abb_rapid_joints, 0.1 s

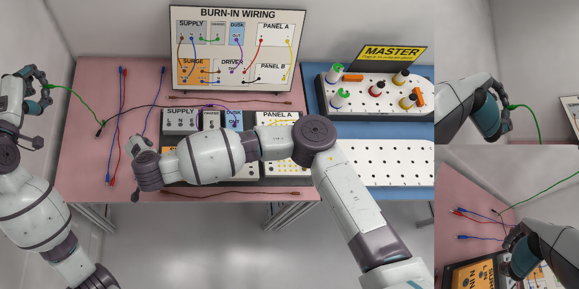R joints 91 4 -96 92 34 -86 52, 680 215 158, 26 -42 -87, 85 53 0, 32, tips 21 32 153, 34 84 154, 9 85 155. L joints 48 29 15 95 55 -64 1, 822 449 425, 60 -44 -66, -77 -12 -62, 0, tips 24 -45 133, 31 -68 135, 9 -55 78. Torso joints 552. Base. Camera 216 198 1201, 38 -18 -91, -28 -96 7
T_ROB_R: MoveAbsJ [91.0,3.7,-95.7,91.7,33.8,-86.0,51.6], vmax, fine, tool0;
T_ROB_R: g_MoveTo 32.4;
T_ROB_R: Set_thumb [21.2,31.7,152.9];
T_ROB_R: Set_index [33.6,84.3,154.5];
T_ROB_R: Set_middle [8.8,84.7,154.7];
T_ROB_L: MoveAbsJ [47.8,28.8,15.2,94.7,55.0,-63.5,0.9], vmax, fine, tool0;
T_ROB_L: g_MoveTo 0.0;
T_ROB_L: Set_thumb [24.4,-44.6,133.0];
T_ROB_L: Set_index [31.1,-68.4,135.0];
T_ROB_L: Set_middle [9.0,-55.4,78.4];
Set_torso [551.9];
Set_base [0.0,0.0,0.0];

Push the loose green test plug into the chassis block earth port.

T_ROB_R: MoveAbsJ [91.0,3.8,-95.7,91.8,33.8,-86.0,51.6], vmax, fine, tool0;
T_ROB_R: Set_thumb [21.4,31.6,152.9];
T_ROB_R: Set_index [33.5,84.3,154.4];
T_ROB_R: Set_middle [8.7,84.8,154.7];
T_ROB_L: MoveAbsJ [48.9,27.6,13.7,94.3,55.6,-63.1,0.6], vmax, fine, tool0;
T_ROB_L: Set_thumb [26.9,-54.4,129.1];
T_ROB_L: Set_index [30.3,-57.0,127.9];
T_ROB_L: Set_middle [9.0,-55.4,78.3];
Set_base [0.1,0.0,0.0];
